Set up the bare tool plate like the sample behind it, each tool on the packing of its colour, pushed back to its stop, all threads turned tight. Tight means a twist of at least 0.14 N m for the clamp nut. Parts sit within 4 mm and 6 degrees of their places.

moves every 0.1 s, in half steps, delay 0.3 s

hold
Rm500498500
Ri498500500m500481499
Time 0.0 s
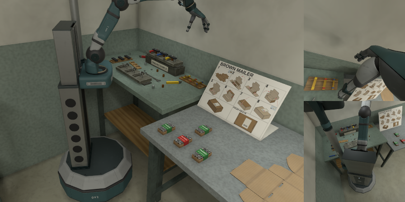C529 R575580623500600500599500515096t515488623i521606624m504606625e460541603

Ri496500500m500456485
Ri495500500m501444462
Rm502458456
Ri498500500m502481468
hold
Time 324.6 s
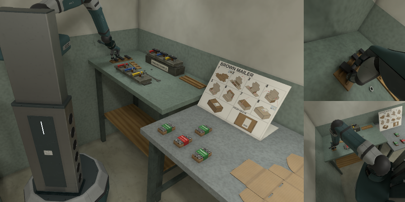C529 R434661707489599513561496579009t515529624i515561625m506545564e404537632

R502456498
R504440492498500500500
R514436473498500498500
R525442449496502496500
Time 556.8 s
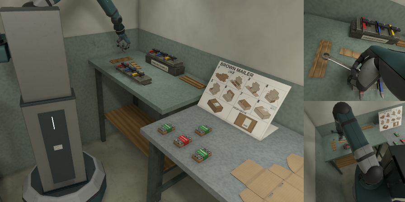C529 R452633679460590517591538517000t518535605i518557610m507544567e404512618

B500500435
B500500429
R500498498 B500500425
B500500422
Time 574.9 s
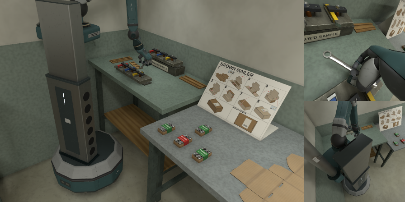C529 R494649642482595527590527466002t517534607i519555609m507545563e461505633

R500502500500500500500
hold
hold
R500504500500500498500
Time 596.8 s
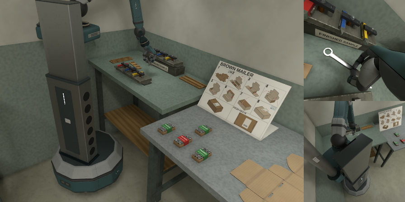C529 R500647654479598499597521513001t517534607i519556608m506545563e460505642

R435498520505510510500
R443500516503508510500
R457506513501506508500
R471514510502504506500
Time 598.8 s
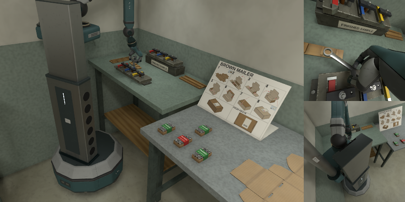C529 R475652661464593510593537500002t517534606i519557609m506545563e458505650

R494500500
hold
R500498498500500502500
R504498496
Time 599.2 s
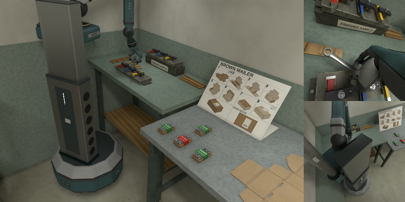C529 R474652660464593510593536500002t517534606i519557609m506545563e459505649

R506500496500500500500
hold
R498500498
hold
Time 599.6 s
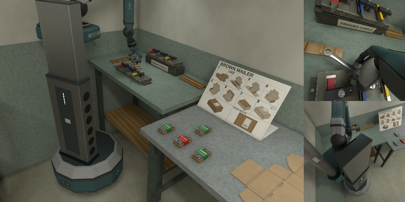C529 R474652660463592509593537500002t518534606i519557609m506545563e459505649

R494498500
R496500498
R500500496
R502500494
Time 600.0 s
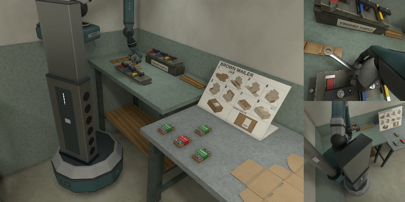C529 R474652660463593509593537500002t518534606i519557609m506545563e459505649

R502500494500500500500
R500500494
R498502494
R496502494
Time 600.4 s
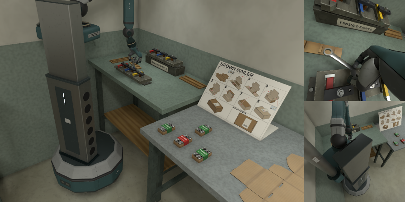C529 R474652659463593509593537500002t518534606i519557609m506545563e459505649

R498502494
Rt502508495i501494497
R500500498
hold
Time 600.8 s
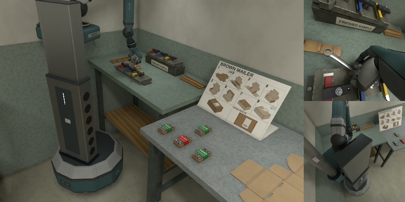C529 R474652658463593509593537499002t518534606i519557609m506545563e459505648

R498500500500500500500
R500500500
R500500500
hold
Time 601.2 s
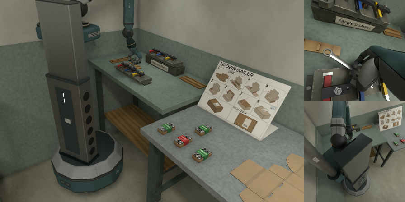C529 R474653657463593509593537499001t518534606i519556608m506545563e460506647

R498500500
R496500500
hold
R498500500
R500502500
hold
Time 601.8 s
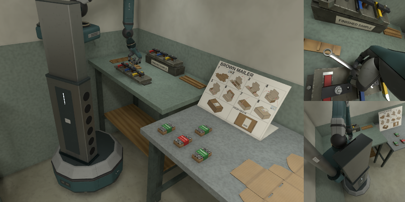C529 R473653657463593509593537499001t518534606i519556608m506545563e460506647

R502502500
R500502500
R500502500
hold
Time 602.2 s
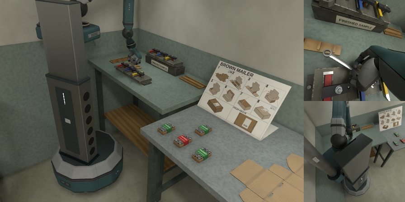C529 R473653657463593509593537499001t518534606i519556608m506545563e460506648

hold
hold
R502500498502504496500
R504498498504508492500
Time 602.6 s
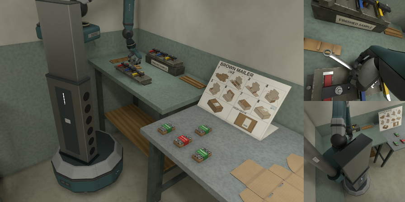C529 R473654657463593509593537499001t518534606i519556608m506545563e460506648

R508498499507514488500
R510496499511520485500
R514496497511526487500
R516494495512530493500
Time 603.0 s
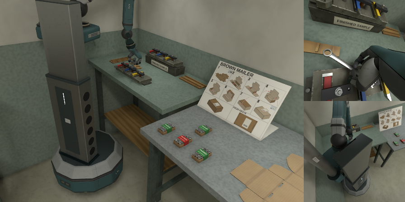C529 R474653657467594512594533496001t518534606i519556608m506545563e460507647

R516492493512530495500
R516490493512528493500
R515490491512528493500
R513490491512526493500
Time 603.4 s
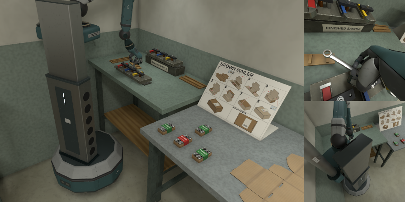C529 R477652657478594526594527480001t518534606i519556608m506545563e461508646

R510492493508518493500
R506494494506512494500
hold
hold
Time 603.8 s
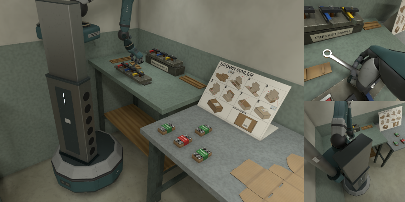C529 R480650656489592537590525465002t518534606i519556608m506545563e462508644

hold
R502498498502504498500
R504496496504508496500
R506492494506512494500
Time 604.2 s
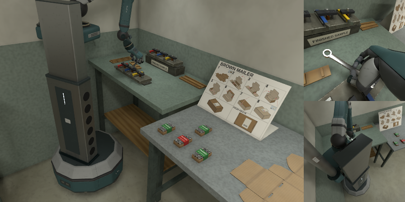C529 R481650655493592539589524462002t518534606i519556608m506545563e462508643

R506492494508514493500
R504492494508512493500
R504494496506508494500
hold
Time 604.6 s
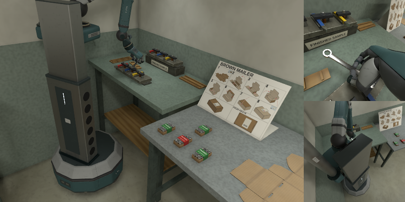C529 R482649655498590543587522457002t518534607i519556608m506545563e463508643

R502498498500502500500
hold
R502498500500500500500
hold
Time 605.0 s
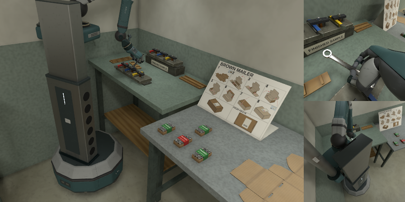C529 R483648654504589546586521453002t518534607i519556608m506545563e463509642

R502496498502504498500
R504494496504508494500
R504492492509512491500
R504490492511514487500
R502492494509512489500
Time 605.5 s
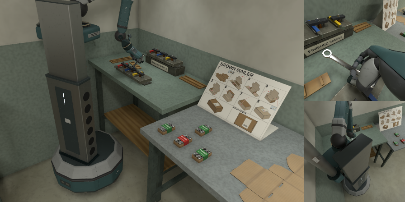C529 R483648654506588547585521451002t518534607i519556608m506545563e463509642

R502494494506508492500
R502496496
R502496498502502498500
hold
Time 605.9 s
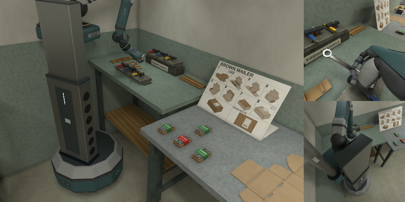C529 R484646653517584552582518445002t518534607i519556608m506545563e465512641

R502498500500500500500
R502500500498498502500
R502504504494492508500
R499506508491488511500
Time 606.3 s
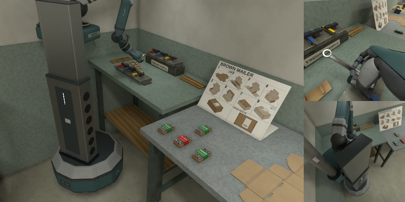C529 R484646653519583553581517444002t518534607i519556608m506545563e465512641

R499506508489486511500
R500506506491488509500
R500504504
R502502502498498502500
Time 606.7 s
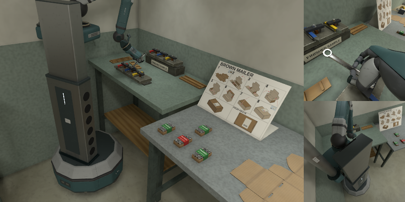C529 R484647653511586550583519448002t518534607i519556608m506545563e464511641

R500500502500498502500
R500500504
R502500504500498500500
R506500504
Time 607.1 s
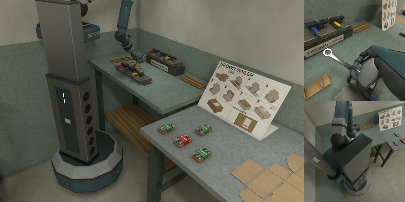C529 R484648654506588548585520451002t518534607i519556608m506545563e463510642

R506498504
R506498506500498500500
R505494508
R505492508500498500500
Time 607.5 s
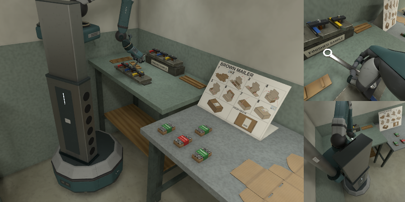C529 R484648655505588547585521452002t518534607i519556608m506545563e463509642

R506486506
R504482504
R500486502
hold
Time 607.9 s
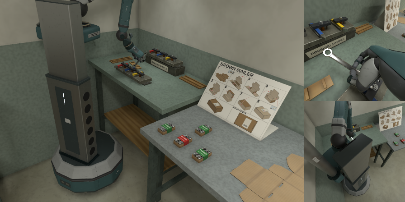C529 R485647657505588548586521453002t518534607i519556608m506545563e462508643

R500500500
hold
hold
R506496500
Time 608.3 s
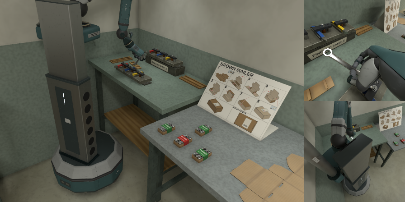C529 R486644657505588548586521454002t518534607i519556608m506545563e461506643

R512492499
R520490495496496500500
R525494492490490499500
R529500488486482499500
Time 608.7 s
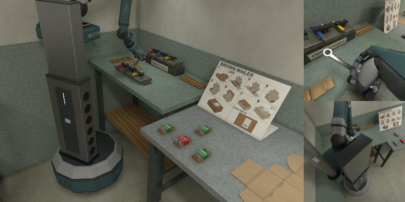C529 R487644657505588548586521453002t518534607i519556608m506545563e460506643

R529504486482478499500
R531508484480474501500
R533508484478472501500
R533508484478470499500
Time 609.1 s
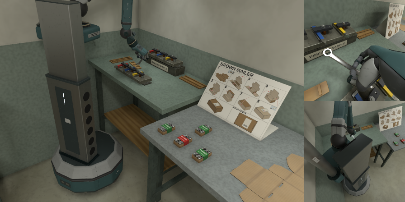C529 R492644655501591541590517460002t518534607i519556608m506545563e460504641

R531508484478470499500
R531510482478470501500
R531512482478470501500
R529516478478470501500
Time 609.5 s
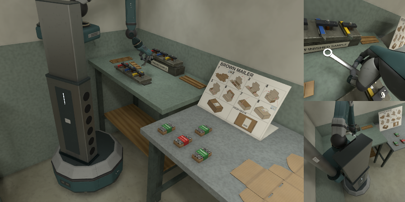C529 R498646651494597525597512478002t518534607i519556608m506545563e460505639

R528520476478470501500
R528522474480470501500
R528522474480470501500
R526520476480472501500
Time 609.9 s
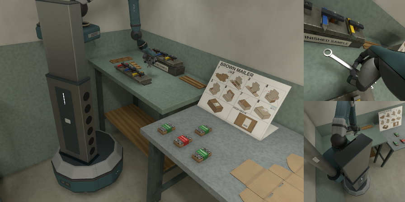C529 R505649646490599507599510498002t518534607i519556608m506545563e462507638

R526520476480472501500
R521524477482474501500
R519526481484476501500
R511532487490486501500
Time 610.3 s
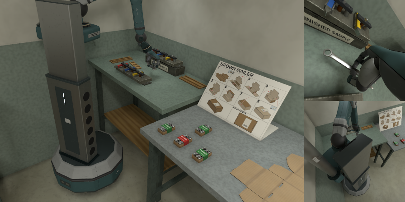C529 R510654640489599490597513518002t518534607i519556608m506545563e466512635

R504536492496494500500
R500538498
R498534500
R500526500
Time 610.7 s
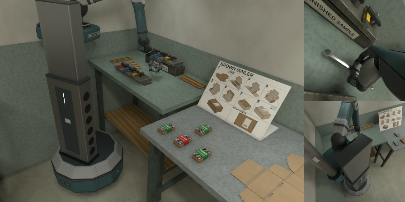C529 R514660636490597479594516531002t518534607i519556608m506545563e469518634

R500520498
R498514500t501509494i500495499
R498510500
hold
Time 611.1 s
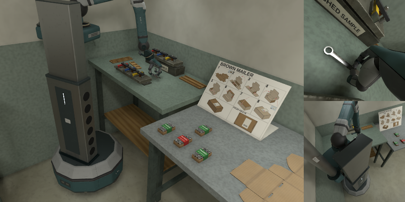C529 R514667636491597479594516531002t518534607i519556608m506545563e472524634

hold
Rt501506496i501496498
Rt500502499i500499500
Rt500499500i500501500
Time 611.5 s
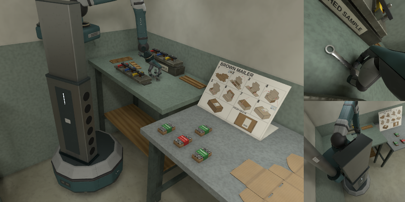C529 R514669636491597479594515531002t518534606i519557609m506545563e473526634

Rt500496501i499503500
Rt500495501i499505500
Rt498485500i498516499m500499505
Rt497485500i498523498m500498507
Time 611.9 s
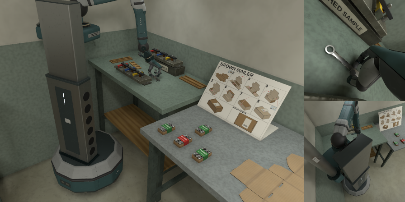C529 R513669636491597479594515531003t518533607i519557609m506545563e473526634

Ri498525497m500498507
Ri498518497m500500506
Rt500499500i498511499m500500505
Ri499505500
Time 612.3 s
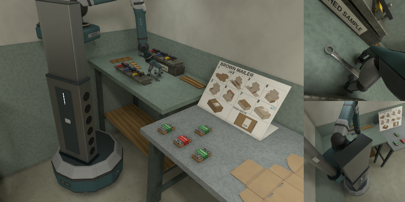C529 R513669636491597479594515531025t516519607i517574607m506544568e473526634

Ri500500502
R500500500i500498502
R500490500i500496503
R500476498i500495502
R500454498502502500500i500494501
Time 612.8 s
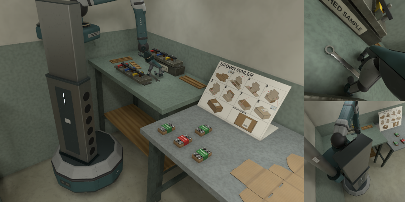C529 R513669636491597479594515531034t516516607i515587605m506543574e473526634

R500436498504506500500i501494500
R500424498506510500500
R500420498506514500500
R500430498506512500500
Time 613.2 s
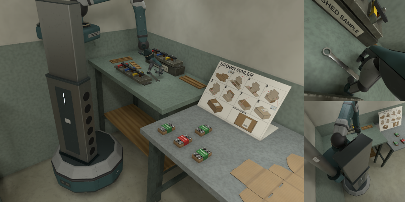C529 R513663636491597479594515530031t516516607i515582607m506543574e471522634

R500444498506510502500
R500462500504508502500
R502474500502506500500
R500486500
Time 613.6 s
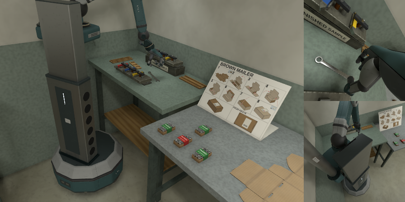C529 R513647636490598484596514523029t516516607i516578607m506543574e463508633

hold
hold
hold
R500502500500500500500
